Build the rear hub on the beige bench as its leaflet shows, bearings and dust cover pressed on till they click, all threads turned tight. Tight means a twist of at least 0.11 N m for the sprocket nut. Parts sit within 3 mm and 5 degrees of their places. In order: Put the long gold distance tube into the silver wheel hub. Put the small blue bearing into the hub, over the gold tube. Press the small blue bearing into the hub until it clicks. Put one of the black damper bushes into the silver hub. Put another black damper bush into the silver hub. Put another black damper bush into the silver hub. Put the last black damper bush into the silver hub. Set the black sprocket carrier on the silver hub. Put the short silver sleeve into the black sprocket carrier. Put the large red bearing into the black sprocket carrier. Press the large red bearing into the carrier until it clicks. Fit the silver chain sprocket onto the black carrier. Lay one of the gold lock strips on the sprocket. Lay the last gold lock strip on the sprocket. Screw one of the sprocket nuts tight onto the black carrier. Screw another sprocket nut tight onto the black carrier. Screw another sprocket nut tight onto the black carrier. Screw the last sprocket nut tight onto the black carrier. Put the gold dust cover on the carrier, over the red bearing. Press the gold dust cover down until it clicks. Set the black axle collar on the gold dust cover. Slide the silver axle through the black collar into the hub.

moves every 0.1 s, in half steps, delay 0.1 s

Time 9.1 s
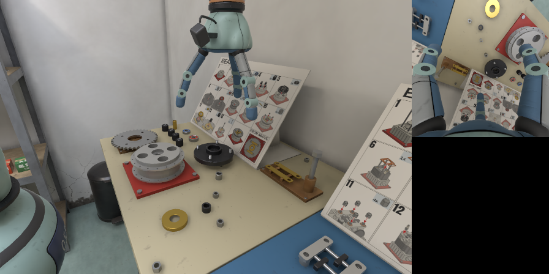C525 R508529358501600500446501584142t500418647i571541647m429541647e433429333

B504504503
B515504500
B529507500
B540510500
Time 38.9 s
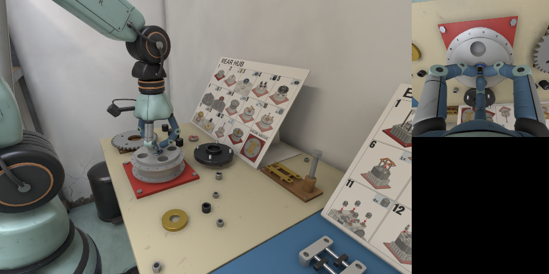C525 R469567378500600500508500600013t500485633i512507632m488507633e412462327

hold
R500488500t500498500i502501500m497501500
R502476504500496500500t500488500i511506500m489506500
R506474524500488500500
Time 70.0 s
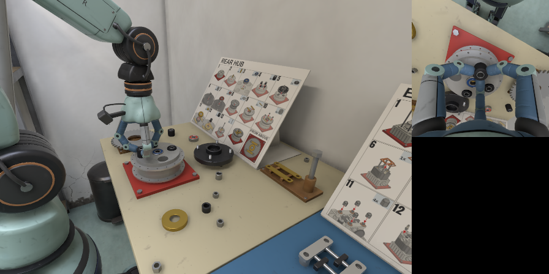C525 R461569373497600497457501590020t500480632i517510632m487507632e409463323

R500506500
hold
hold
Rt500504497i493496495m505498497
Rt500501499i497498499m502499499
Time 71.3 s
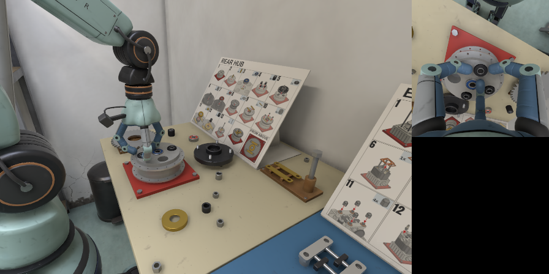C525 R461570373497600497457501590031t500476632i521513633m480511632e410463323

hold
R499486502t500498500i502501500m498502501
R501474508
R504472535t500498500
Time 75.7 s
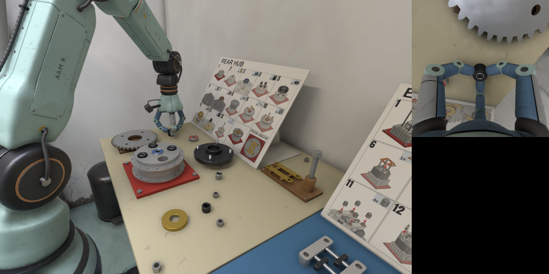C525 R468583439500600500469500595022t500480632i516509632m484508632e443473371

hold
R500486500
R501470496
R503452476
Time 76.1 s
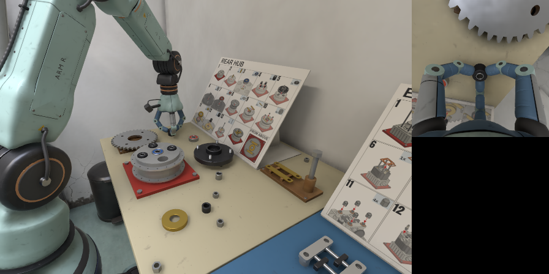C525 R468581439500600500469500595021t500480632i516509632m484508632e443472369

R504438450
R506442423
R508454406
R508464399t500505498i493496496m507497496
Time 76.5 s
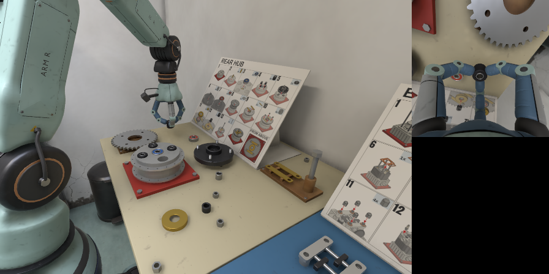C525 R469569426500600501469500595021t500480632i516509632m484508632e437466354

R510470397i492495495
R510476394t500506497m508496495
R508478396i491495494
R508478393
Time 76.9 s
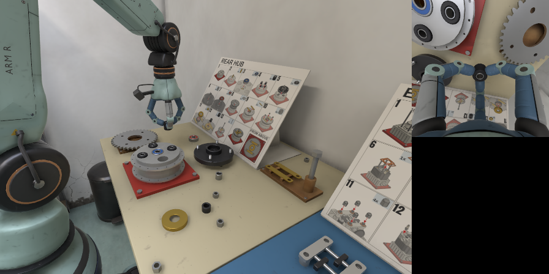C525 R471563404500600501469499595021t500481632i516509632m484508632e427463337

R509480392t500505497
R510486397
R509494402
R507504419
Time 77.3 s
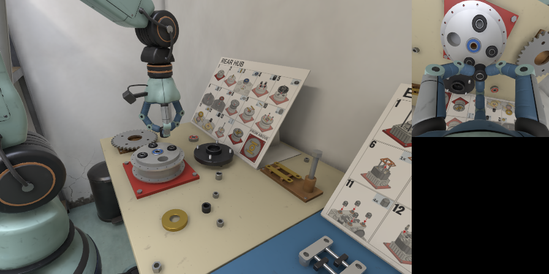C525 R473560381500600501469499595021t500481632i516509632m484508632e412462328

R506514439
R505520464
R502518483
R500512494t500504498i493495496m507497496
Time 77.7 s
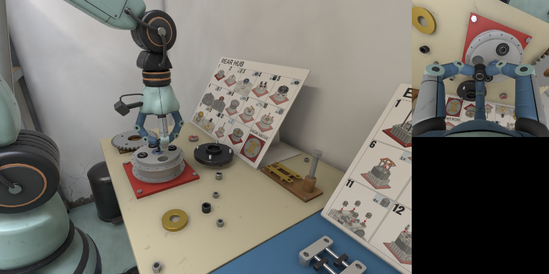C525 R474563370500600500469500595021t500481632i516509632m484508632e407463330

R500504500t500503499i495496497m505497497
hold
Rt500503498
hold
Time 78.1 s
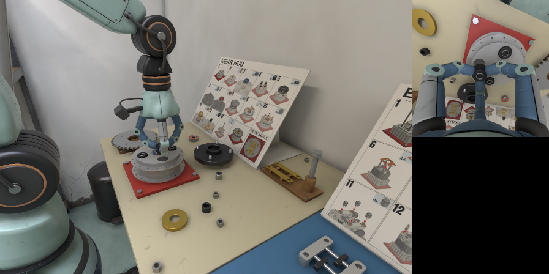C525 R474564370500600500469500595021t500480632i516508632m484508632e407463330

hold
R501502498
R501504498
R501508498499500502500
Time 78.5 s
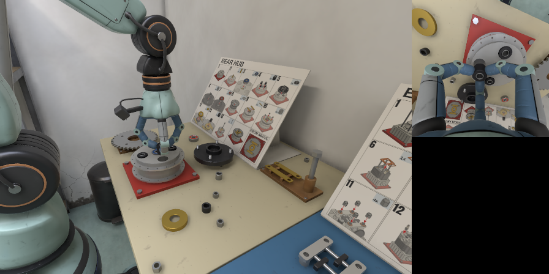C525 R474564370500600500469500595021t500480632i516508632m484508632e408463330

R498510499
R500510500
R500510500
R500510500
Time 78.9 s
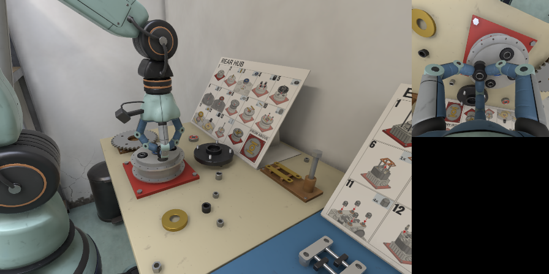C525 R474566369500600499469501595021t500480632i516508632m484508632e409462331

R500508500
R500508500
R500506500
R500506500
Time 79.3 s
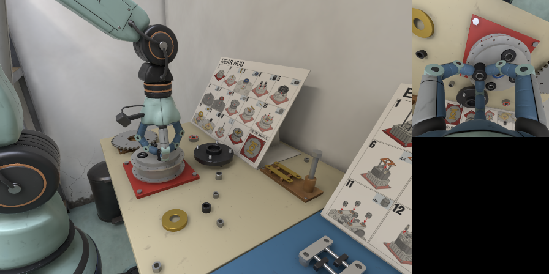C525 R474568369500600499469501595021t500480632i516508632m484508632e410462331

R500508500
R500508500
R500510500t500505498i493496496
R500510500i491496495m505497498
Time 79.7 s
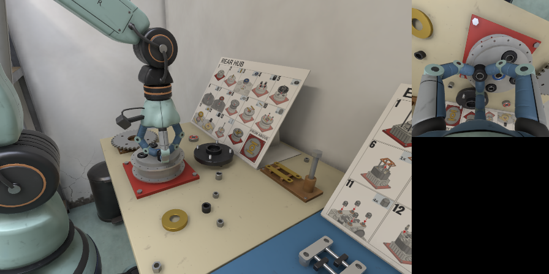C525 R474569369500600499469501595021t500480632i517508632m485508631e411462332

Rt500504498i493497496m504498498
R500500500
hold
Ri494496496
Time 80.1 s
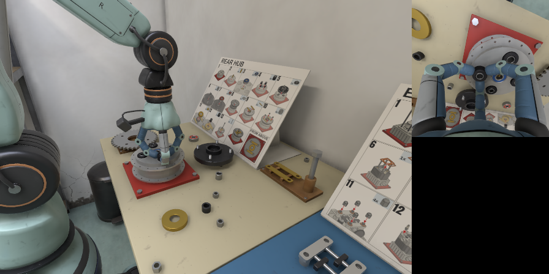C525 R474570369500600499469501595021t500480632i516509632m484508632e411462332

Rt500502499i497498498m502499499
Rt500500501i499500500m501500500
Rt500498500i502501500m498501500
Rt500496500i503502500m497502500
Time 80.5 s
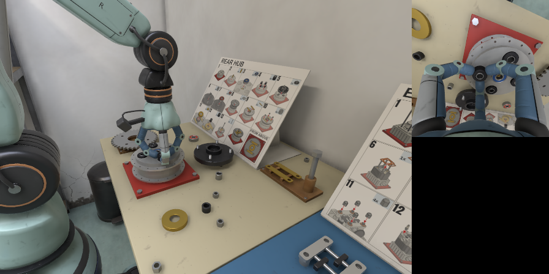C525 R474570369500600499469501595023t500479633i517509633m484509632e411462332

hold
Ri503502500m497502500
hold
hold
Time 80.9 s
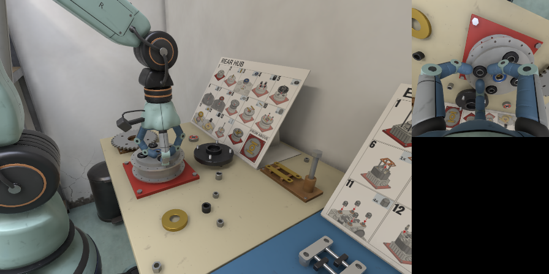C525 R474570369500600499469501595031t500476632i521511633m480511632e411462332

Rm499501500
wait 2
R502486501t500491502i510506504m490506505
R506472505502498501500t500489505i511507505m489507506
R527468521502494501500
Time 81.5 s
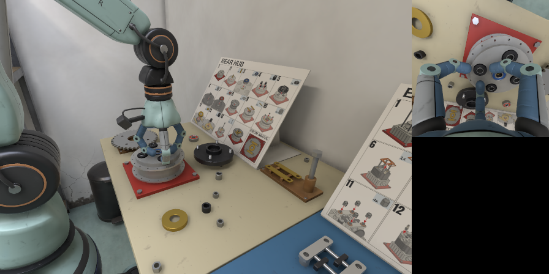C525 R474567370499600500469500595047t500469634i528516636m472516636e410462331

R554472542500488500500
R575486560500482500500m499501500
R581502565501480498500
R584508565501480498500
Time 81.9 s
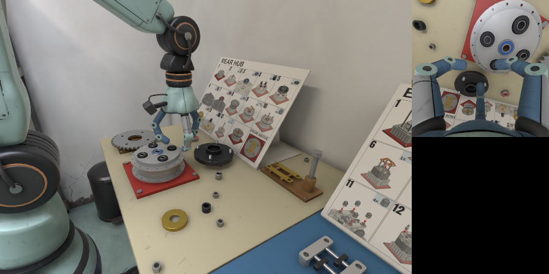C525 R489564381499600500458500591056t500465637i532518638m469518638e424462340

R580510564501482498500t500499500
R568512553501486498500t500499501
R554510542501490498500
R536506529
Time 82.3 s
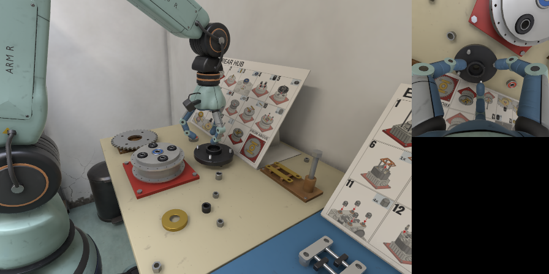C525 R504566393499600499448500585057t500464638i532518638m469518638e440466350

R521504518501498498500
R509500508
hold
hold
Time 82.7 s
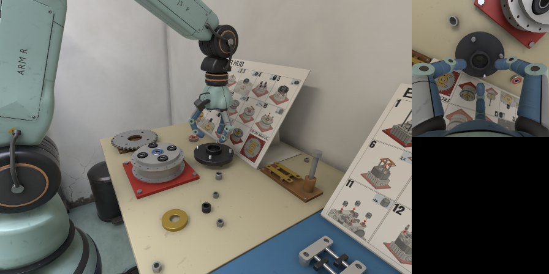C525 R507566395500600500447500585057t500464638i532518638m469518638e442467351

hold
R501512498
R501526498
R501540498
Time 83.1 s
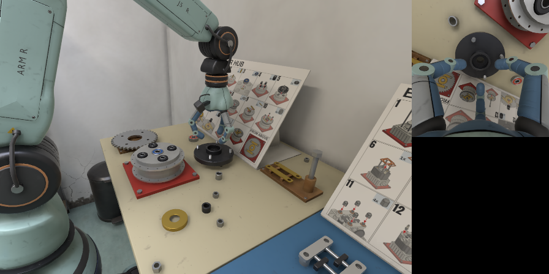C525 R507569395500600500447500585057t500464638i532518638m469518638e443467352

R501544498501500498500
R500536500
R500522500
R500512500
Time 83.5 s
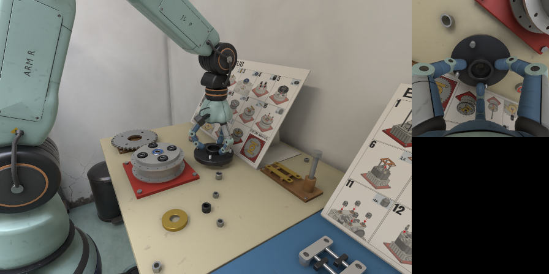C525 R507576395500600500447500585057t500464638i532518638m469518638e446469354

hold
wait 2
R500502500t500504496i495497495m504497495
R500504500t500505495
R500506500t500504495m504498496
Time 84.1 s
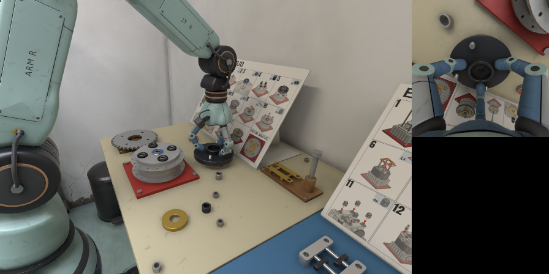C525 R507577395500600500447500585051t500466636i529517635m471517635e446469354

R500506500i501500500m503498499
R500506500m503498499
Rt500496504i501500501m505497500
R502502501t500497504m501500500
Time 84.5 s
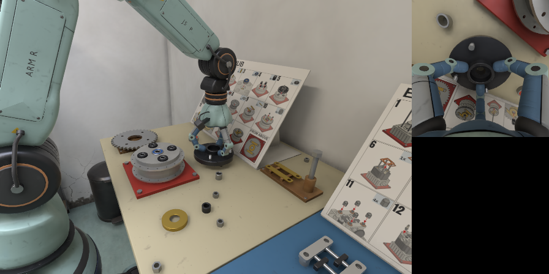C525 R507578395500600500447500585047t500468633i529516634m475514633e446469354

Rt500505499i491495496m508496496
Rt500512495i483491491m515492490
Rt500516492i479488487m520489486
Rt500514494m518490488
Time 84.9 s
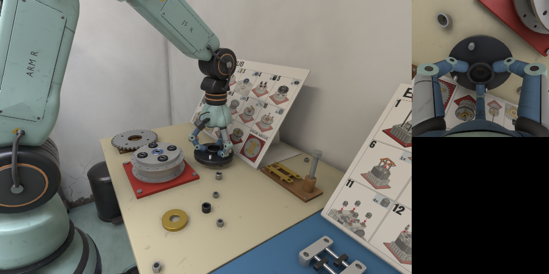C525 R507578395500600500447500585042t500470633i527515633m477513632e447469354

Rt500513494i481489489
R500498500t500510496i483491491m515491491
R500488500i484491492m514492492
R498472499t500511495i483490490m516491490
R495448496t500514494i481489489m518491489
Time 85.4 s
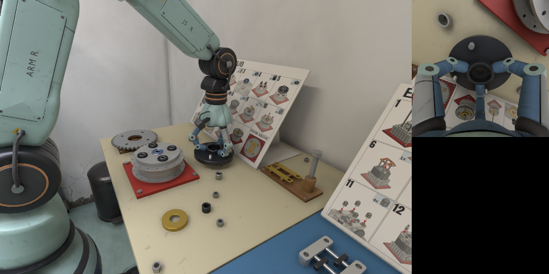C525 R507576395500600500447500585042t500470634i526515633m477512631e445469354

R490424494
R474416488
R458422482500502500500
R440440474
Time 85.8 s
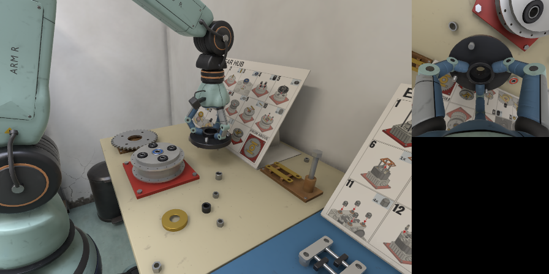C525 R502560392501600501448500585042t500470634i526515633m477513631e435465347

R425458467
R418478463
R416490462499502502500
R418500463
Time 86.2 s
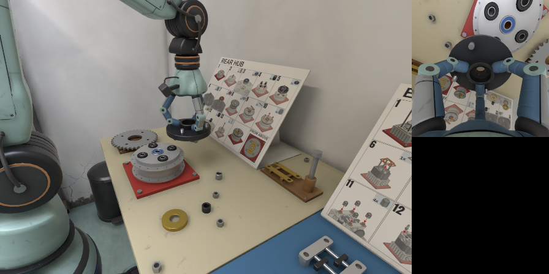C525 R485555385501600501448500586042t500470634i526515633m477513631e420462335

R424504466
R437508472
R452510479
R471512488
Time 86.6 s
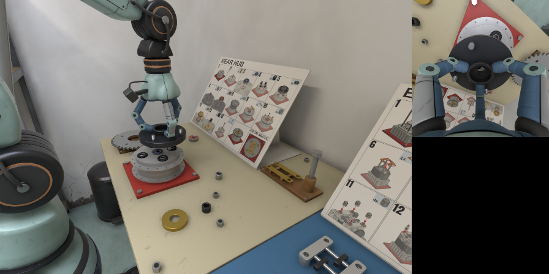C525 R471557379501600500449500586042t500470634i526515633m477513631e410463325

R487510494
R494504498
hold
hold
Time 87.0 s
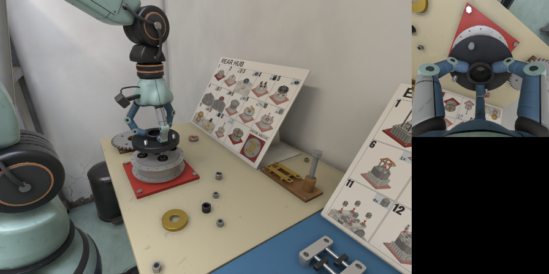C525 R469559378500600500449500586042t500470634i526515633m477513631e409463324

hold
hold
R502500501499502502500
R503502503496502502500t500514492m518492489
R503504503494500500500
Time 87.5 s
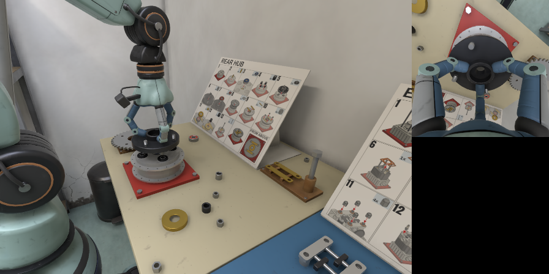C525 R469559378500600499449501586042t500470634i526515633m477513631e411463325

R500508500
R498508499
R500506500
R500504500
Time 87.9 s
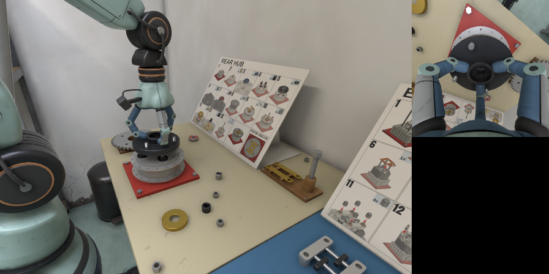C525 R469562378500600497449502586042t500470634i526515633m477513631e412463326

R500504500
R500504500
R500506500
R500508500
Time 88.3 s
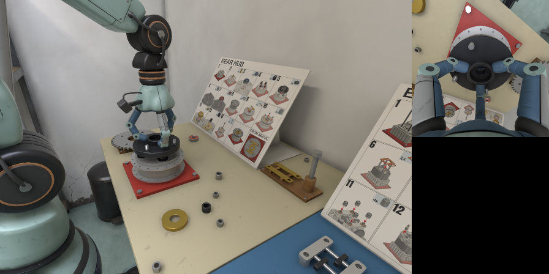C525 R469563378500600498449502586042t500470634i526515633m477513631e413462327

R500508500
R500508500
R500508500
R500506500
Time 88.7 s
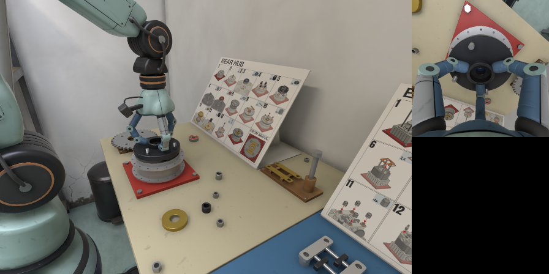C525 R469566378500600497449502586042t500470634i527515633m477513631e414462328

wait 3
R500496500
hold
R500498500
hold
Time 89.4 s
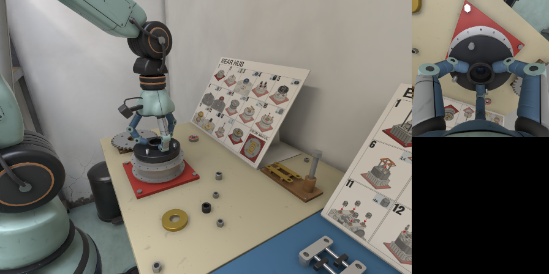C525 R469566378500600498449502586042t500470634i527515633m477513631e414462328

R500502500t500508496i487493494m511495495
Rt500501499i497499499m502499499
R500504500t500498500i501501500m499501500
Rt500496500i503502502m497502500
Rt500494504i505503506m494504505
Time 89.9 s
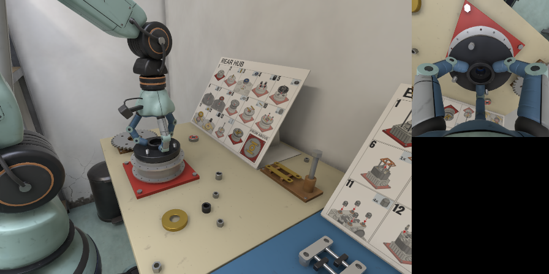C525 R469566378500600498449502586046t500468633i528516633m476514631e414462328

Rt500495503i505503507m493504506
Ri506504508
Rm495503504
Rt500500499i508505506m494503503
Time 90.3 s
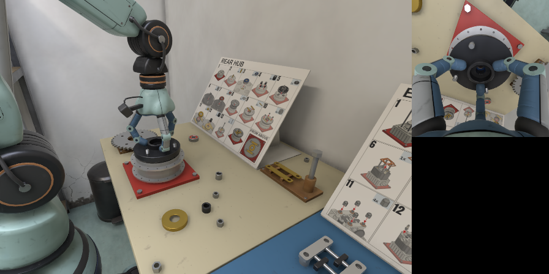C525 R469565378500600498449501586051t500463636i528516636m472516635e413462328

Rt500501499m494503503
Rt500501500i509506505m494503503
R497508500i510507505m494503503
R497506500t500500501i511507505m493503503
R500504500t500500501i511507505m494503503
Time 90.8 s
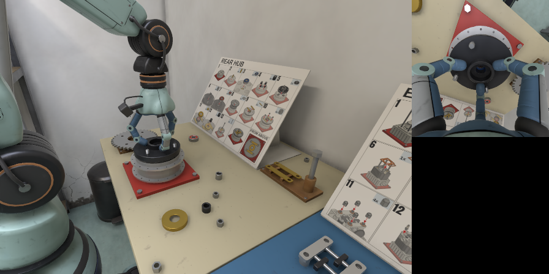C525 R469565378499600498449501586053t500464636i529517638m470517637e413462327

R500504500i511507505
hold
R497506500i509506503
Ri508506502m498501500
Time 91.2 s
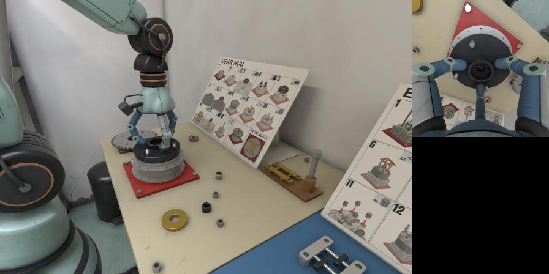C525 R470564378499600498449501586059t500465637i533519640m466519639e413462327

Rm499501500
Ri507505501m500501499
R498506499m501500499
R498500499t500498502i507506503m500501501
R497486500i507505503m501500501
R504472498501504498500m501499501
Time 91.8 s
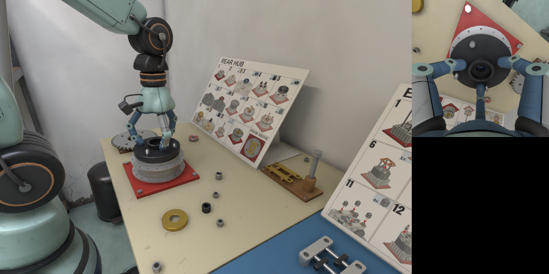C525 R469563378499600498449502586066t500463638i540523642m466520639e413463327

R524460494501516498500i500501500m502499500
R549464492500530500500i495497498m501499500
R580484487500548500500i492495497
R601504484501558498500i493495497
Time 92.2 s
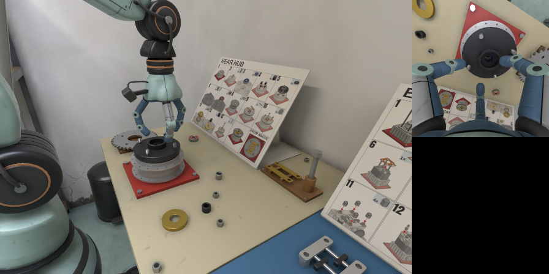C525 R480556376499600499470501595062t500463639i537522641m468519639e414462332

R607516484501554498500
R602528483501540498500
R597542483501520498500
R581552486500506497500
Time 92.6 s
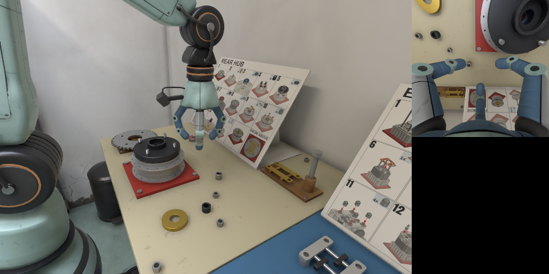C525 R502562373499600501498499600059t500462639i533519639m468519639e429463344

R553556491
R528550495
R511538499
R504522501
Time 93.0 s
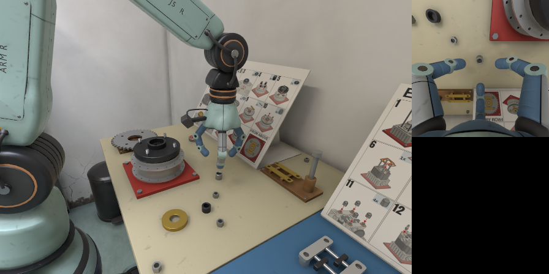C525 R510572371499600500499500600059t500462639i533519639m468519639e439466348

R500510500
hold
hold
hold
